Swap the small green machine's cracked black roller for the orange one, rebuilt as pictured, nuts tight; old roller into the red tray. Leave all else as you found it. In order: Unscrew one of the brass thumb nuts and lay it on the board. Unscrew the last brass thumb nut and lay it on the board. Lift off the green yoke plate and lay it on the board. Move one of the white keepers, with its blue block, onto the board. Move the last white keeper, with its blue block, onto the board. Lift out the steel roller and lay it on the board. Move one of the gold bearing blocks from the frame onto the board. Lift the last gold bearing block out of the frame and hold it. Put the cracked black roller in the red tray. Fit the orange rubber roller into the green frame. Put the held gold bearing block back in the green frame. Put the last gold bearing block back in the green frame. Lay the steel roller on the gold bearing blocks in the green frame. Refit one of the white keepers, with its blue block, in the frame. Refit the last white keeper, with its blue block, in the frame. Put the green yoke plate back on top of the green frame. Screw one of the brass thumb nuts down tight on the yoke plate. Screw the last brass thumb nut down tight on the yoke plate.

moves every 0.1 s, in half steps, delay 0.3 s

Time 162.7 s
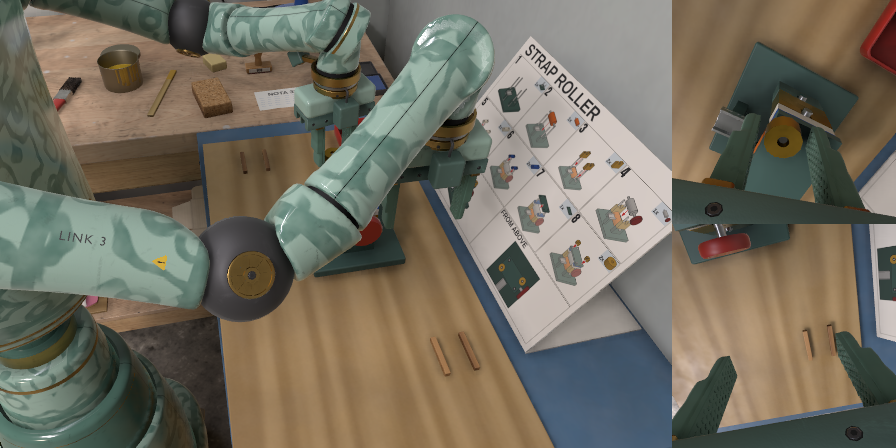C544 R532621373500600500597500522080e483593326 L504638422499600500588501547038e447603461

L500498500499384498500
L498498501499378498500
L497498500500378500500
L499498498500380500500e503482508
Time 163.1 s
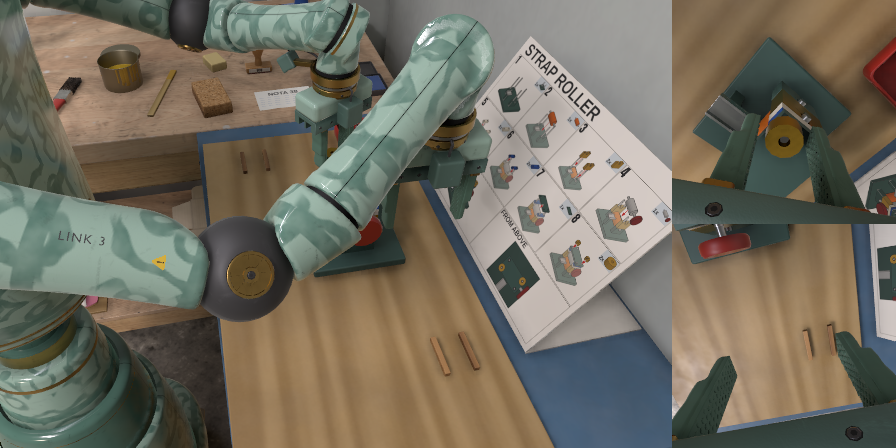C544 R532621373500600500597500522080e483593326 L504638422499600501567500575038e447600463

L499498498500380500500
L500498500499380498500
L498498501499380498500
L498498501500380500500
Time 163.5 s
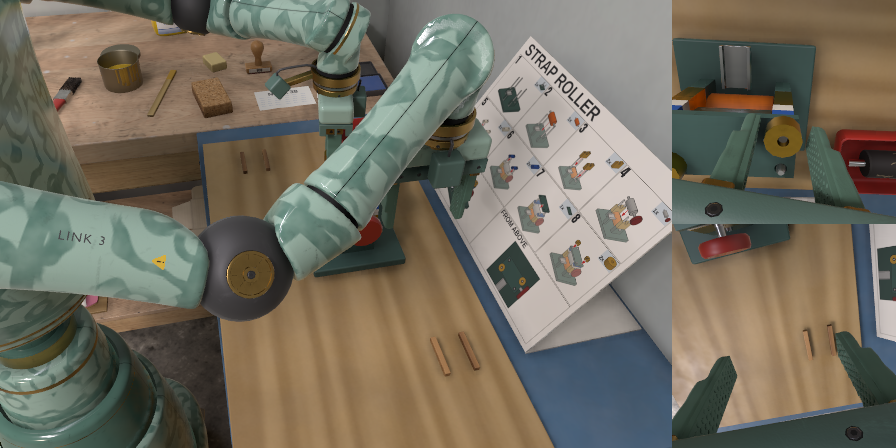C544 R532621373500600500597500522080e483593326 L504638422499600501483499599038e448595466

L499498498500378500500
L499500498500378500500e502484506
L500500500500380500500
L498498501500380500500
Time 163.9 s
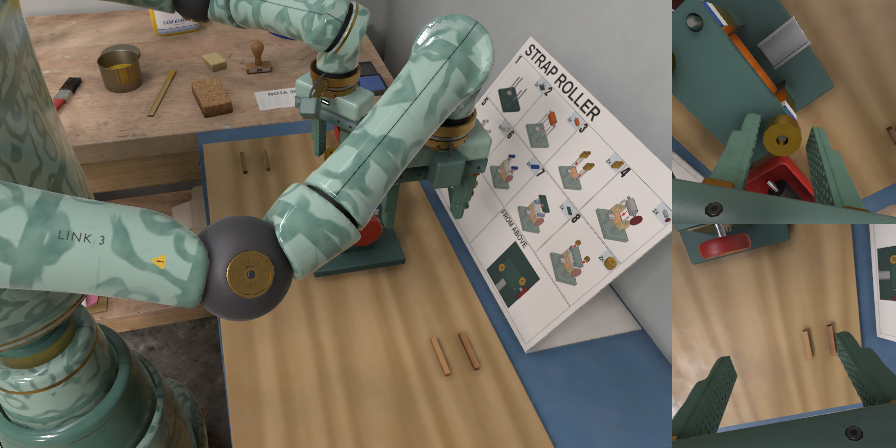C544 R532621373500600500597500522080e483593326 L504638422499600500413499549038e449591468

L500496500499378498500
L499498498499380498500
L499498498500380500500
L500498500500380500500
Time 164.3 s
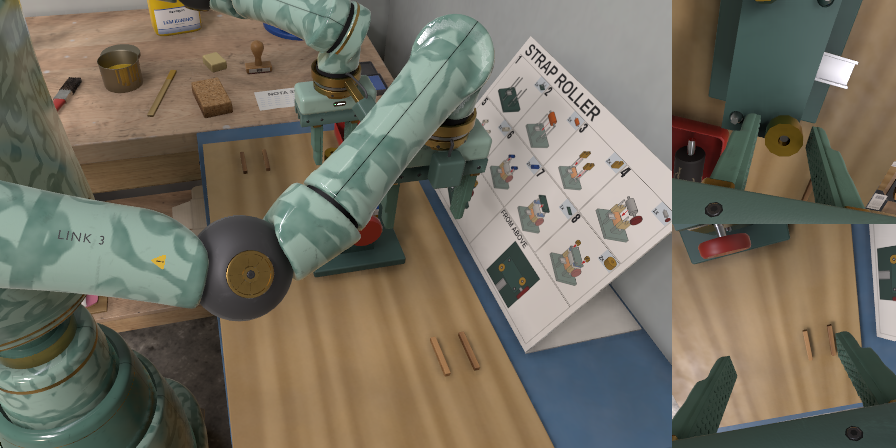C544 R532621373500600500597500522080e483593326 L504638422499600500408499462038e450586470

L500498500499380498500
L497498500499378498500
L497498500499378498500e502482503
L500498500499388498478
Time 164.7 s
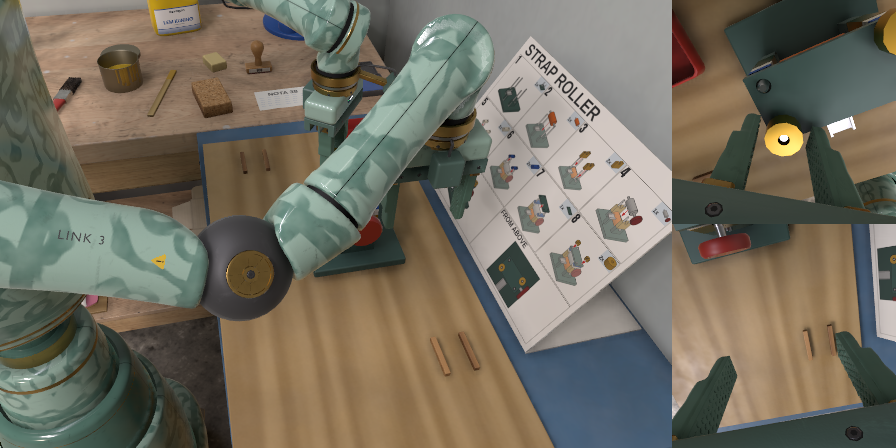C544 R532621373500600500597500522080e483593326 L504638422500600500472500404038e451581471

L500500500498430501500
L500498500498474501500
hold
L500498500500508500500
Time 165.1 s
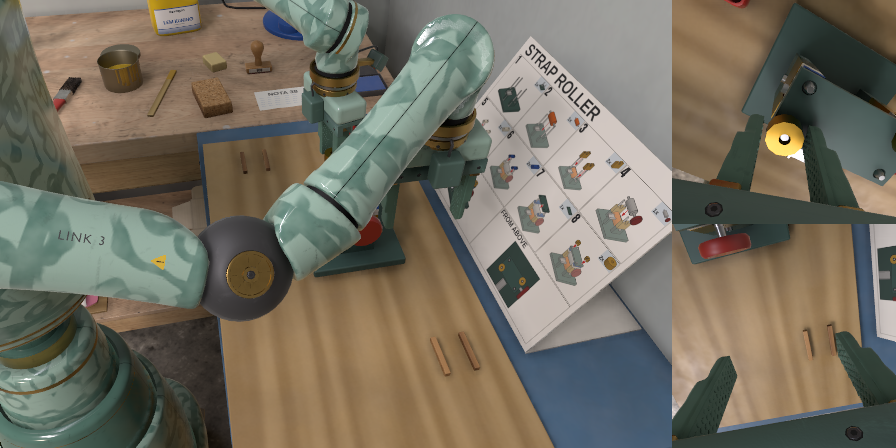C544 R532621373500600500597500522080e483593326 L504638422501600500556500417025e451576471

L500498500500550500500
L500498500500596500500
L500498500500618500500
L500498500500620500500
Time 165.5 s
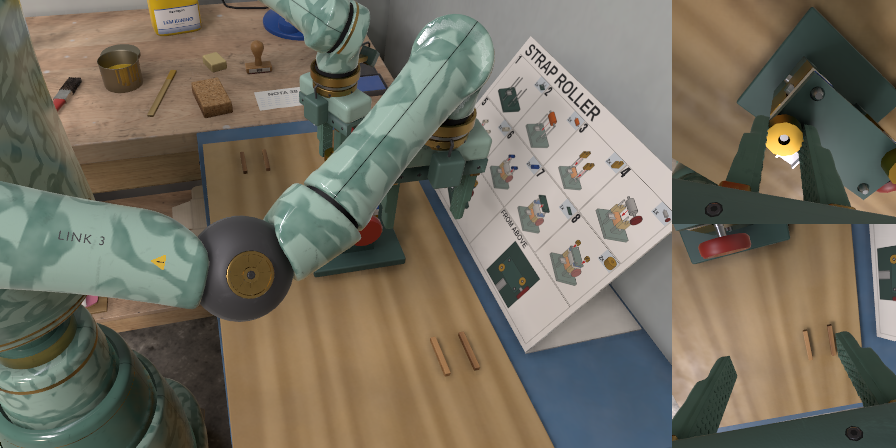C544 R532621373500600500597500522080e483593326 L504638422500600500564500423025e451576471

L500498500500620500500
L500498500501620502500
L499498498501622502500
L499498498500622500500
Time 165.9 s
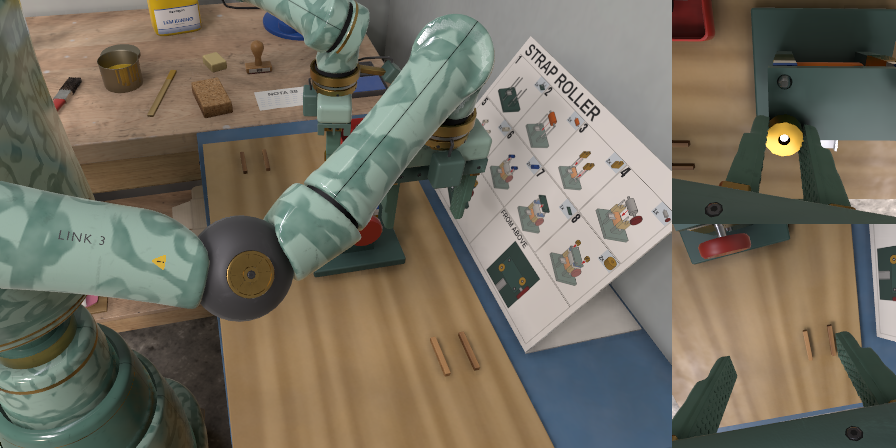C544 R532621373500600500597500522080e483593326 L504638422500600500491500400025e451580471

L499498498500620500500e496528491
L499498498500620500500
L499498498500622500500
L499498498500622500500
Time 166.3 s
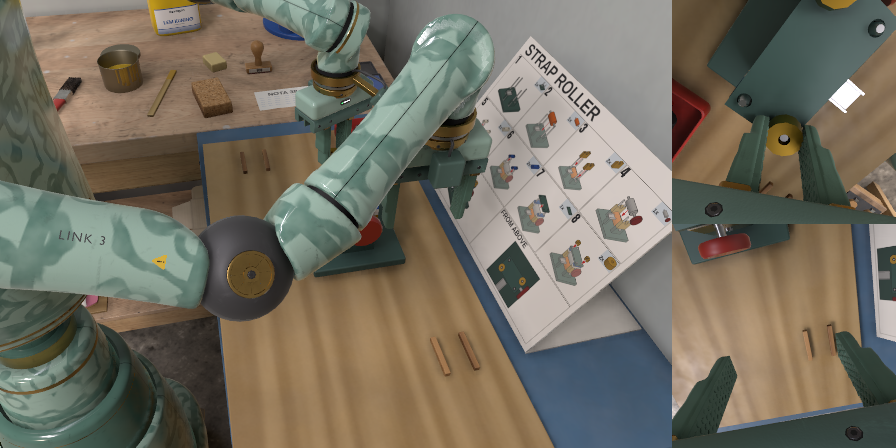C544 R532621373500600500597500522080e483593326 L504638422500600499416499445025e450585470

L497498500500620500500
L497498500500620500500
L497498500501622502500e498524487
L497498500503622500500
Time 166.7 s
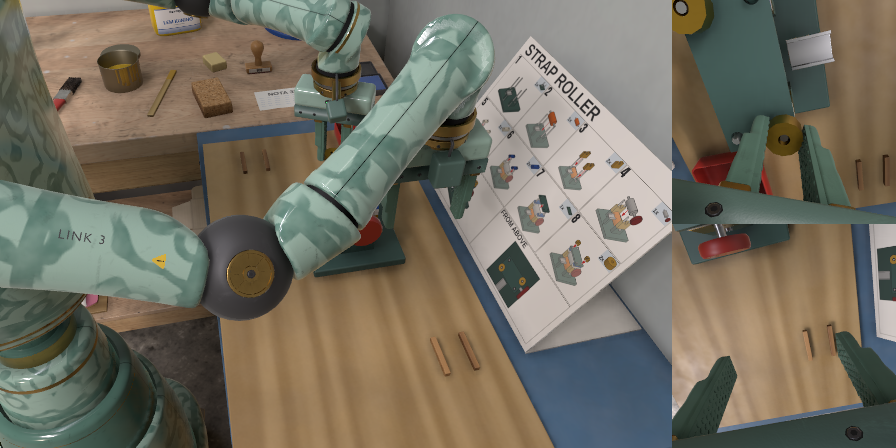C544 R532621373500600500597500522080e483593326 L504638422499600499405499531025e449590469

L497498500500620500500
L497498500500620500500
L497498500500622500500
L497498500500622500500e495522484
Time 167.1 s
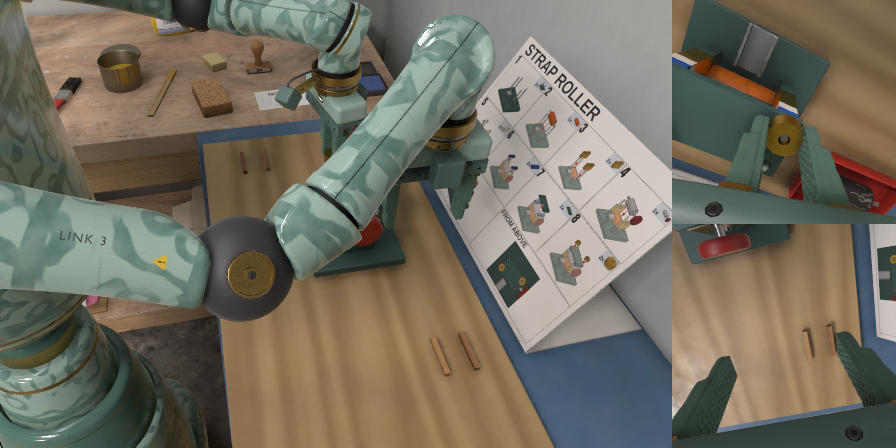C544 R532621373500600500598500522080e483593326 L504638422499600500465500594025e448595466

L497498500500620500500
L498498501500612500500
L498498501500570500500
L498498501502526499500
